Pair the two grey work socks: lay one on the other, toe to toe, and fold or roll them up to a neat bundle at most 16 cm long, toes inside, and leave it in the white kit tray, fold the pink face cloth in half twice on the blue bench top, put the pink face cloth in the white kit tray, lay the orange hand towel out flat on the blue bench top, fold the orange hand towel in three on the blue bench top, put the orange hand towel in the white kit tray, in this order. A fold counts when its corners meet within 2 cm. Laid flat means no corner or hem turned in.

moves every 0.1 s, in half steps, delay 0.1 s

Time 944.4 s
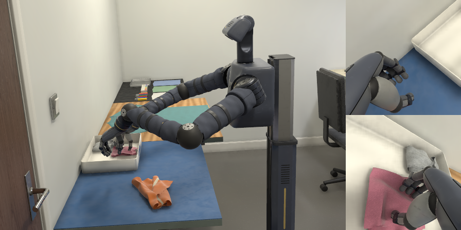C515 R427682765499600500407499536041t517520624i521574625m504577625r488573622l472575609e509619812 L428652674504598517597500476028t515475624i521431625m504431625r488431622l472429609e508617606

R502508545l500496500
R500508544m500498500r500497500
R500508544500502500500t498499500l500498500
R501508542i500499500
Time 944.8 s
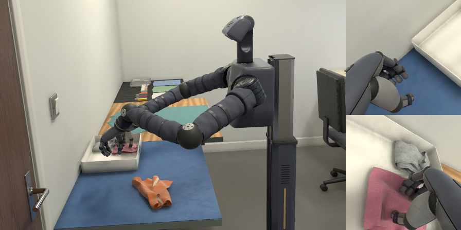C515 R427682774498600500407498538039t517520624i521573625m504574625r488569622l472571609e512619817 L428652674504598517597500476028t515475624i521431625m504431625r488431622l472429609e508617606

R502508540
R503508527
R503508515
Rr500499500l500499500
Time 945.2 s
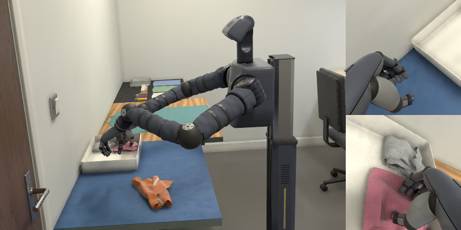C515 R428682779498600500408498538039t517519624i521572625m504574625r488569622l472571609e514618820 L428652674504598517597500476028t515475624i521431625m504431625r488431622l472429609e508617606

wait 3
R501508505t499498500i500503500m500502500r500503500l500504501
R501508510t499495500i500507500m500506500r500510500l500510501
R502508513t498493500i500509500m500508500r500511500l501510500
R505508512t498493500i500507500r500511500l501510499
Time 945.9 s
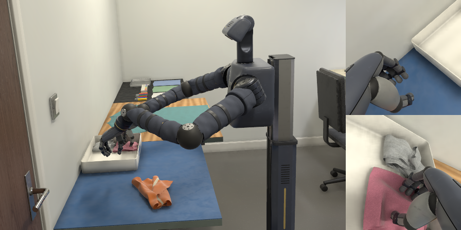C515 R428682780498600500408498538045t517517624i521577625m504577625r488574622l472577610e515618820 L428652674504598517597500476028t515475624i521431625m504431625r488431622l472429609e508617606

R505508512t498493500
R503508511t498494501m500502501
R503508511t498495501
R503508511t497496501
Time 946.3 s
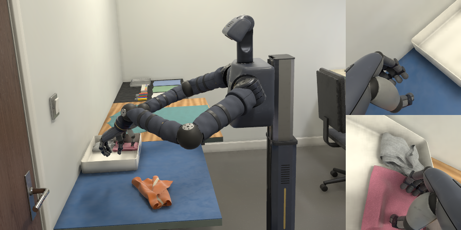C515 R428682782498600500408498538056t516511624i521582625m504582625r488582622l473584609e516618821 L428652674504598517597500476028t515475624i521431625m504431625r488431622l472429609e508617606

hold
hold
Rt498499500i500499500r500498500l500498500
Rt500505499i500497500m500498499r500494500l500494500
R502508504503500499500t500512499i500494500m500496499
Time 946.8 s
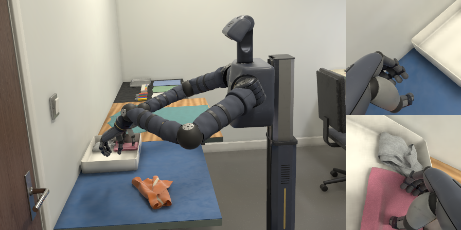C515 R428682783498600500408499538057t515510625i521581625m504582625r488580622l473582609e516618822 L428652674504598517597500476028t515475624i521431625m504431625r488431622l472429609e508617606

Rt500515498i500492499m500495499
Rt500511499i500494500m500496500r500497500l500497500
Ri500496500m500496500r500495500l500495500
Ri500497500m500496500r500494500l500494500
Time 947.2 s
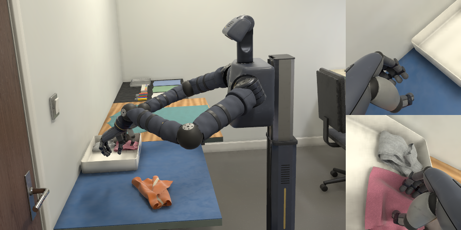C515 R429682783498600500408498538039t515521623i521574625m504577625r488575622l473576609e516618822 L428652674504598517597500476028t515475624i521431625m504431625r488431622l472429609e508617606

Rm500496500
Rr500496499l500497500
R500494500t500501500m500498500l500498500
R498484499t500500501r500498500l500498500
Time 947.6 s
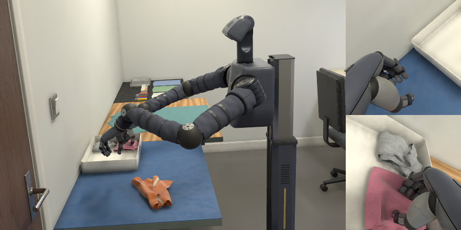C515 R429681783499600501408499538036t516522623i521572625m504573625r488569621l473571609e516618822 L428652674504598517597500476028t515475624i521431625m504431625r488431622l472429609e508617606

R497474501r500498500l500498500
R500464500501500498500t499494501i500506501m500505501r500509500l500509500
R502456501499498495500t500490501i500511501m500510501r500512500l500512500
R501460503499496495500t500491500r500512500
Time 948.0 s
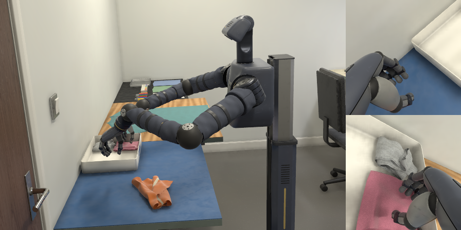C515 R429674783500600500407500538045t515517625i521577626m504577625r488575622l473578609e516615823 L428652674504598517597500476028t515475624i521431625m504431625r488431622l472429609e508617606

R501478503499496497500t500494500r500508500l500506500
Rl500504500
Rr500502500
hold
R502488501499498497500
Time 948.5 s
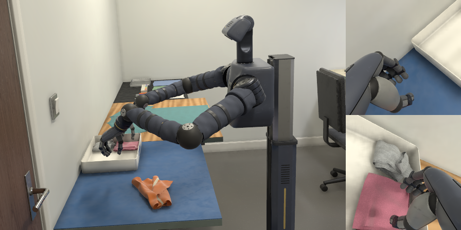C515 R429671783502600500407501536056t515511625i521582626m504583626r488583622l473585609e516614823 L428652675504598517597500476028t515475624i521431625m504431625r488431622l472429609e508617606

R502472501498496496500
R502464501497494494500
R503464502497494494500
R501474503498496496500
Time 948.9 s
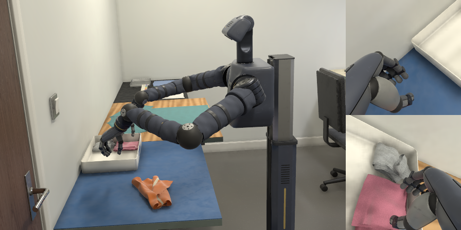C515 R429666783505600498406505533056t515511625i521582626m504583626r488583622l473585609e516611824 L428652675504598517597500476028t515475624i521431625m504431625r488431622l472429609e508617606

hold
hold
R500500500
hold
R499498506500498496500
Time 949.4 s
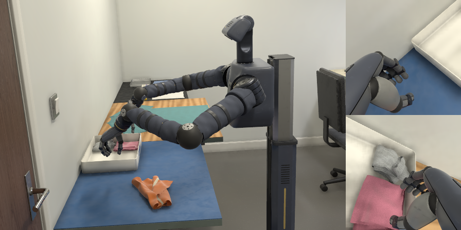C515 R429663784506600498405507532056t515511625i521582626m504583626r488583622l473585609e516610825 L428652675504598517597500476028t515475624i521431625m504431625r488431622l472429609e508617606

R493496517498494492500
R487492530497490489500
R482490538496486484500
R479488543495482481500
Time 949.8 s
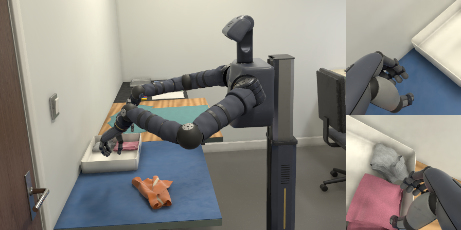C515 R428662788514599497404514526056t515511625i521582626m504583626r488583622l473585609e514608824 L428652674504598517597500476028t515475624i521431625m504431625r488431622l472429609e508617606

R479488543497482482500
R483490537497484485500
R488492528498488487500
R494494515500494493500
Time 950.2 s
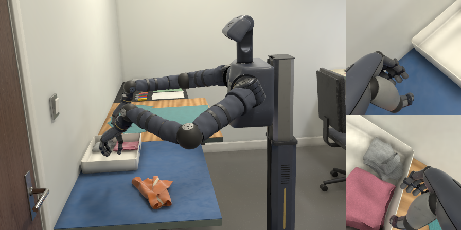C515 R424660797527596497405528513056t515511625i521582626m504583626r488583622l473585609e510606820 L428652675504598517597500476028t515475624i521431625m504431625r488431622l472429609e508617606

R499496506
hold
R500500500
Rt500502500i500499500m500498500r500498500l500498500
R502502497499494502500t500505500i500495500m500495500r500495500l500495500
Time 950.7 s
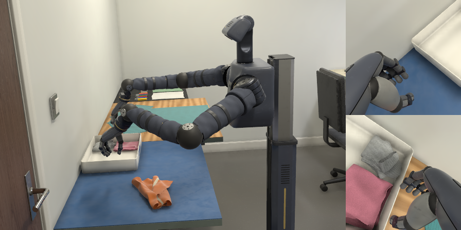C515 R423659798529596497405529512056t515511625i521582626m504583626r488583622l473585609e510606820 L428652675504598517597500476028t515475624i521431625m504431625r488431622l472429609e508617606

R505504491499486506500t500505500m500495500
R510506487498480511500t500505500i500495500m500496500r500496500l500496500
R512508484497474512500t500506499m500498499e524504523
R514510480497470512500t500499500m500499500l500499500
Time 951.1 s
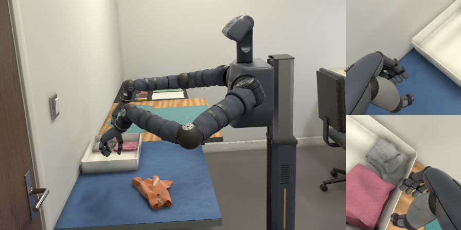C515 R425660796524597499403524500046t515516625i521577626m504577626r488578622l473580609e513607823 L428652674504598517597500476028t515475624i521431625m504431625r488431622l472429609e508617606

R515510479496468514500t500499500
R515510479496466514500t500499500
R514512480496468514500
R514516480496468514500
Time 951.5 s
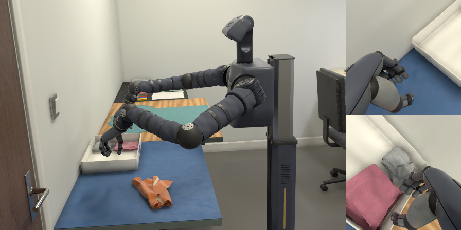C515 R427663792514599502404514475045t515517624i521576626m504577626r488577622l473579609e519610827 L428652675504598517597500476028t515475624i521431625m504431625r488431622l472429609e508617606

R514522480497468512500
R513528482496468511500
R511534481494468510500
R511536485495472509500
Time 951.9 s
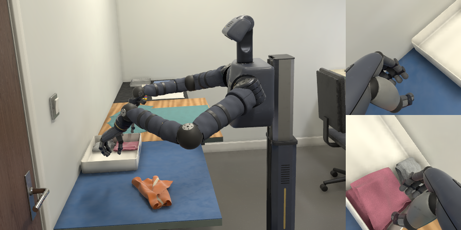C515 R430668787504600502412504452044t515518624i521576626m504577626r488577622l473579609e522614829 L428652674504598517597500476028t515475624i521431625m504431625r488431622l472429609e508617606

R509536489496480507500
R507538492497488505500
R503540495
R501528498497500501500
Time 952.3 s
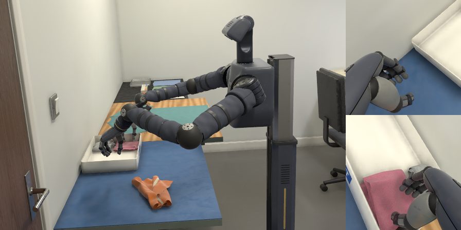C515 R431676785499600499420499441044t515518624i521576626m504577626r488577622l473579609e523618828 L428652675504598517597500476028t515475624i521431625m504431625r488431622l472429609e508617606

hold
hold
hold
hold
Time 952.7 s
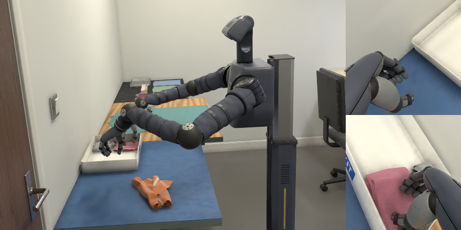C515 R431679785499600498419498441044t515518624i521576626m504577626r488577622l473579609e524619828 L428652675504598517597500476028t515475624i521431625m504431625r488431622l472429609e508617606

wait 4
R500502500
R500504500
R500504500
R500504500
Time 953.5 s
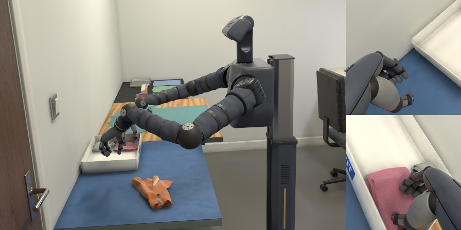C515 R431679785499600498419498441044t515518624i521576626m504577626r488577622l473579609e524619828 L428652675504598517597500476028t515475624i521431625m504431625r488431622l472429609e508617606

R500506500
R500506500
R500504500
R500504500
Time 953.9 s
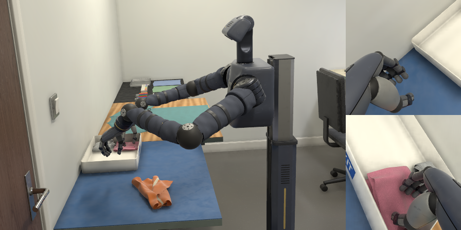C515 R431681785499600498419498441044t515518624i521576626m504577626r488577622l473579609e524619828 L428652675504598517597500476028t515475624i521431625m504431625r488431622l472429609e508617606

hold
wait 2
R502500501
R504502505500498500500
R505504507500496500500
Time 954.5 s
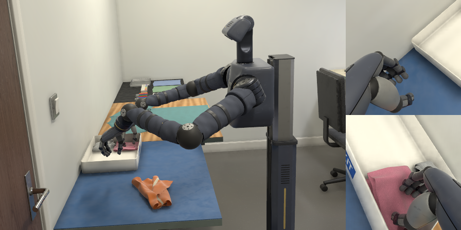C515 R431681785499600498420498441044t515518624i521576626m504577626r488577622l473579609e524620828 L428652674504598517597500476028t515475624i521431625m504431625r488431622l472429609e508617606

R504504509500496500500
R504504509500496500500
R506504510
R506504510500496500500t499498501
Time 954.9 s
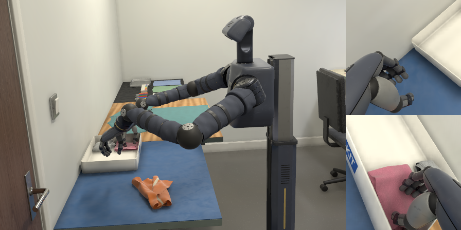C515 R432682787499600498421498438043t516519624i521576626m504577626r488577622l473579609e525620828 L428652674504598517597500476028t515475624i521431625m504431625r488431622l472429609e508617606

R507504509
R505506507500498500500t499497501
R504506505500498500500
Rt499495500
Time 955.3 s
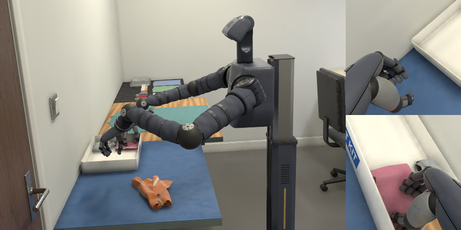C515 R433681789498600498422498437042t516520625i521576626m504577626r488577622l473579609e525620829 L428652674504598517597500476028t515475624i521431625m504431625r488431622l472429609e508617606

R502508501
Rt498494500
hold
hold
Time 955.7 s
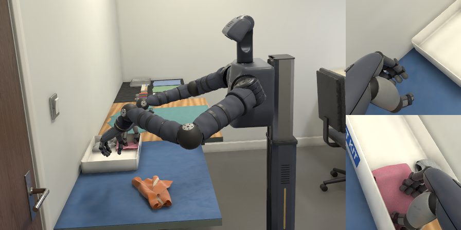C515 R433682789498600498423498437043t515519624i521576626m504577626r488577622l473579609e525620829 L428652674504598517597500476028t515475624i521431625m504431625r488431622l472429609e508617606

hold
Rt498495501
R500494500
R498478499
R497464498501502498500t499497500
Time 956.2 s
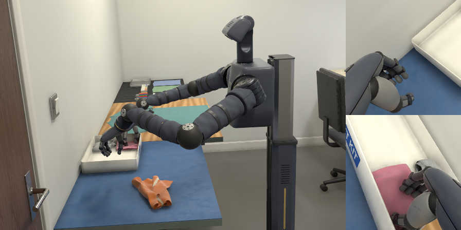C515 R433681789499600498423498437047t514515625i521576626m504577626r488577622l473579609e525619829 L428652674504598517597500476028t515475624i521431625m504431625r488431622l472429609e508617606

R494456499504508498500t501501500
R490456501506518494500t501503500
R485456505505528491500
R485462510504532489500t501503500
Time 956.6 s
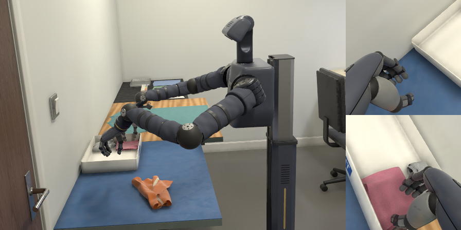C515 R431671789502600501417502445046t514515625i521576626m504577626r488577622l473579609e523615829 L428652675504598517597500476028t515475624i521431625m504431625r488431622l472429609e508617606

R484466511505534487500
R483470513505534487500
R485476514505534487500
R485484517505536487500
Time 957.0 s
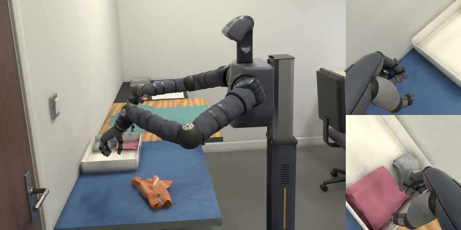C515 R428664792512599503406513468044t515517625i521576626m504577626r488577622l473579609e518611827 L428652675504598517597500476028t515475624i521431625m504431625r488431622l472429609e508617606

R484488519504536486500
R484490519501534487500
R485490517503534488500
R488490516503530488500e474480480
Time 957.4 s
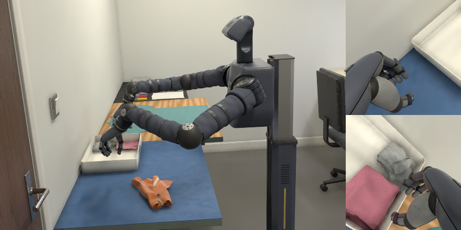C515 R425662796523597500403523495044t515517625i521576626m504577626r488577622l473579609e513609822 L428652675504598517597500476028t515475624i521431625m504431625r488431622l472429609e508617606

R489492515502524489500e481486482
R492494509501516494500e487496486
R498498503501508498500e493494496
Re497494501
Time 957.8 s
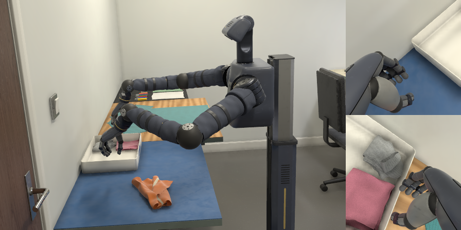C515 R423660798529596497405530511044t515517625i521576626m504577626r488577622l473579609e510606820 L428652674504598517597500476028t515475624i521431625m504431625r488431622l472429609e508617606

hold
R500500500
R500502496502502501500
R503500488501506505500
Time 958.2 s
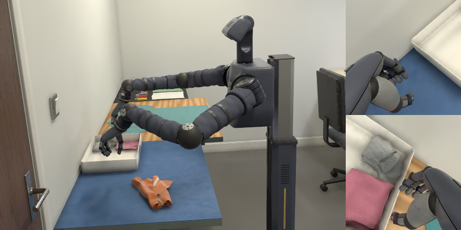C515 R423660798529596497405529511044t515517625i521576626m504577626r488577622l473579609e510606820 L428652675504598517597500476028t515475624i521431625m504431625r488431622l472429609e508617606

R506500478501510510500
R508500470504514514500
R508498463504516516500
R508500458503516518500
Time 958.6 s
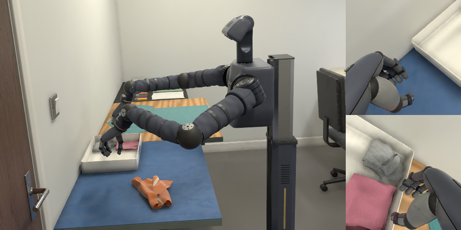C515 R424660793520598497404521520044t515517625i521576626m504577626r488577622l473579609e512607822 L428652675504598517597500476028t515475624i521431625m504431625r488431622l472429609e508617606

R508502463503516515500
R507500472502514513500
R504498481502508508500
hold
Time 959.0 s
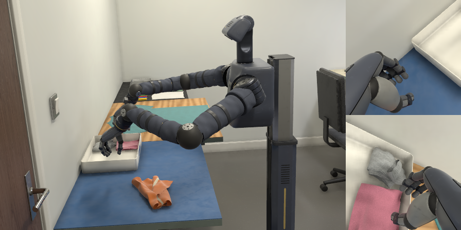C515 R425660786509600497405509531044t515517625i521576626m504577626r488577622l473579609e513609823 L428652674504598517597500476028t515475624i521431625m504431625r488431622l472429609e508617606

hold
R500502500500500500500
hold
hold
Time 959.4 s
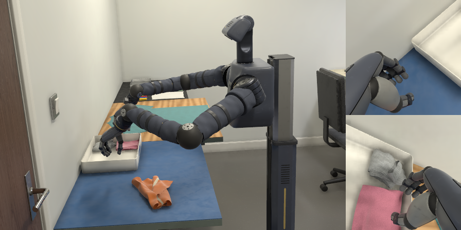C515 R425660785508600497406509532044t515517625i521576626m504577626r488577622l473579609e513609823 L428652675504598517597500476028t515475624i521431625m504431625r488431622l472429609e508617606

hold
R500498500
R500492500e500492500 L500494500e500494500
R500480500e500480500 L500480500e500482500
R502468501e500468500 L500466500e500468500
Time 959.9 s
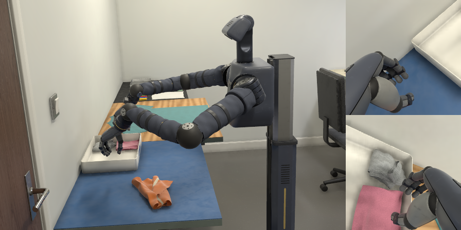C515 R425658785508600497405509531044t515517625i521576626m504577626r488577622l473579609e513607823 L428650674504598517597500476028t515475624i521431625m504431625r488431622l472429609e508615606

R502456501e500460500 L502456501e500458500
R500448500e500454500 L502448501e498452499
R501450498e500454500 L500450500e498454499
R500456500e500458500 L501456498e500460500
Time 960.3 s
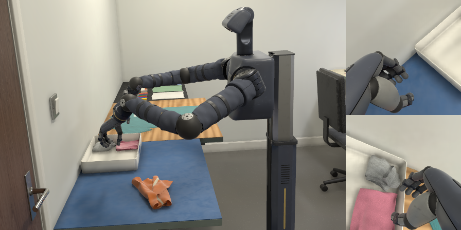C515 R425648785508600497405509531044t515517625i521576626m504577626r488577622l473579609e513597823 L428639675504598517597500476028t515475624i521431625m504431625r488431622l472429609e508605606

R500460500e500460500 L500460500e500462500
R500460500e500462500 L500462500e500462500
R500460500e500462500 L500462500e500462500
R500462500e500462500 L500462500e500462500
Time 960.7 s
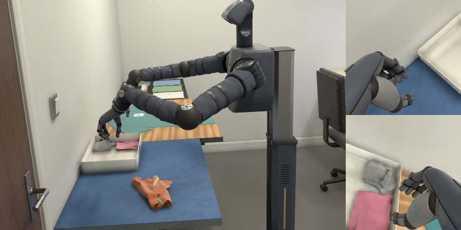C515 R425639785508600497405509531044t515517625i521576626m504577626r488577622l473579609e513589823 L428631675504598517597500476028t515475624i521431625m504431625r488431622l472429609e508597606

R500464500e500462500 L500464500e500462500
R500464500e500462500 L500464500e500462500
R500462500e500462500 L500462500e500462500
R500462500e500464500 L501462498e500464500
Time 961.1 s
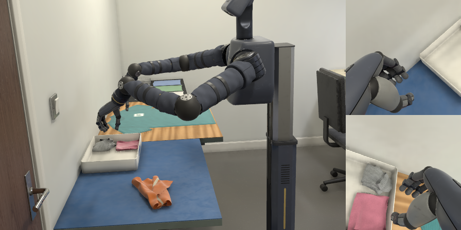C515 R425631785508600497405509531044t515517625i521576626m504577626r488577622l473579609e513580823 L428622675504598517597500476028t515475624i521431625m504431625r488431622l472429609e508588606

R500470500e500466500 L502470501e503468499
R502486501e501476498 L502486501e503476499
hold
R500500500
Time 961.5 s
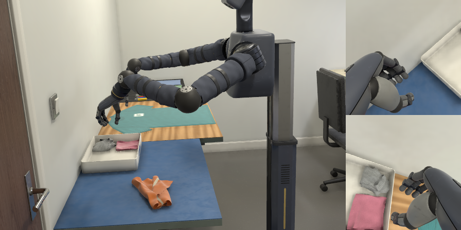C515 R425627785508600497405509532044t515517625i521576626m504577626r488577622l473579609e513575823 L428619675504598517597500476028t515475624i521431625m504431625r488431622l472429609e508583606

hold
hold
hold
B496500502
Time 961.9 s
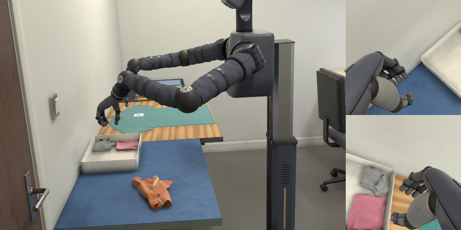C515 R425627785508600497405509531044t515517625i521576626m504577626r488577622l473579609e513575823 L428619675504598517597500476028t515475624i521431625m504431625r488431622l472429609e508583606

B485500507
B471500513
B459499519
L515490497 B449499524
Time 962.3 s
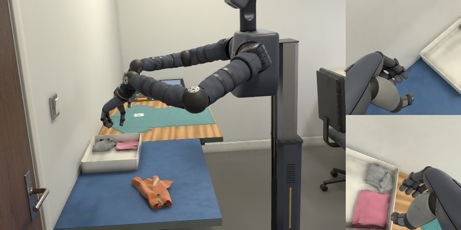C515 R432628780509600498404509528044t515517625i521576626m504577626r488577622l473579609e521575820 L439620669504598517598499479028t515475624i521431625m504431625r488431622l472429609e523583603

R514490496 L515492495 B443499526
B441499526
R498502499 B443498527
R493506500 B450499524
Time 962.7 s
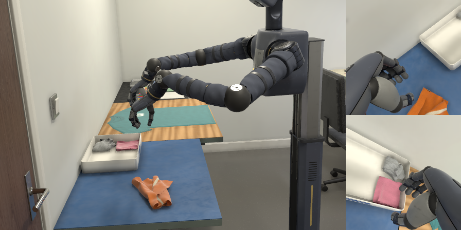C515 R455626767508600498402508520044t515517625i521576626m504577626r488577622l473579609e537575815 L471618657502598517599501487028t515475624i521431625m504431625r488431622l472429609e558583598

B460499517
R495502504 L494502503 B472500511
R496502502 B486500506
hold
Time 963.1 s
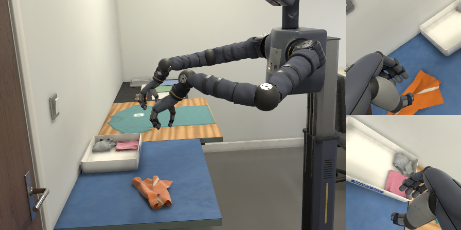C515 R466626762508600499402508516044t515517625i521576626m504577626r488577622l473579609e546575813 L486618653501598517600501491028t515475624i521431625m504431625r488431622l472429609e575583598

hold
L494504499
hold
hold
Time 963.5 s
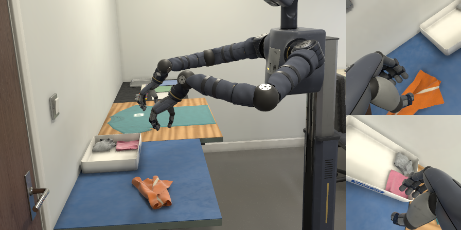C515 R464627762509600499402509516044t515517625i521576626m504577626r488577622l473579609e546575813 L484619653502598517600500491028t515475624i521431625m504431625r488431622l472429609e575583598

hold
hold
hold
R510508478501498503500t500507500i500494500m500494500r500495500l500495500 L505510487499500502500t500501500r500499500l500499500
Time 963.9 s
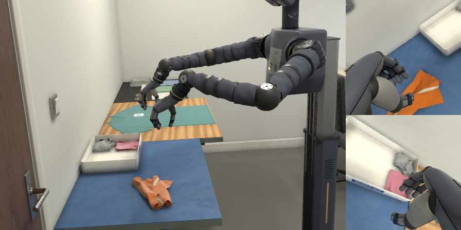C515 R465627762509600499402509516044t515517625i521576626m504577626r488577622l473579609e546575813 L485619653501598517600500491028t515475624i521431625m504431625r488431622l472429609e575583598

R528512456500494504500 L515518474497500505500
R543518435500492507500i500494500m500494500r500495500l500495500 L525526461498502508500
R549522420502492508500t500505498i500497499m500498499r500496500l500496500 L530534453498502508500
R552530412502490508500t500501500i500499500m500498500 L529540450497500510500
